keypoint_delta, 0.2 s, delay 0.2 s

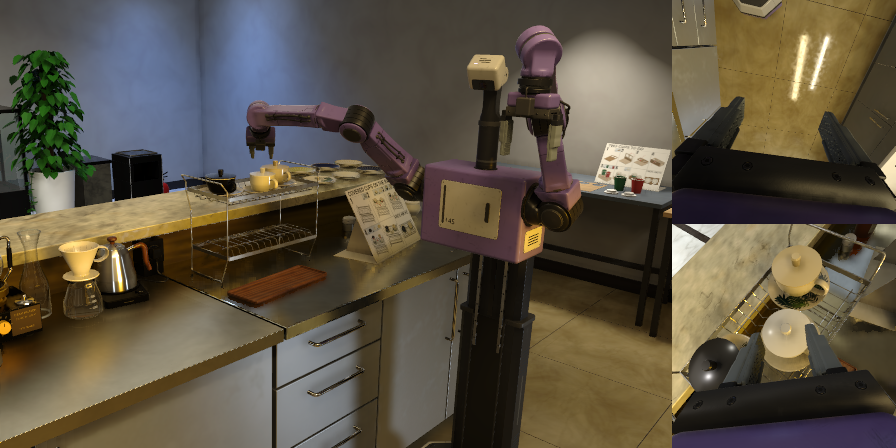R -247 346 2216, -4 71 71, 100 0 5, 52. L 409 192 1346, 0 100 0, 74 0 -67, 94. Base. Camera 773, 1 26 97, 100 -3 0

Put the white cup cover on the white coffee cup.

R506463404491500500507500500 L500500499500501500500501500 B500500500
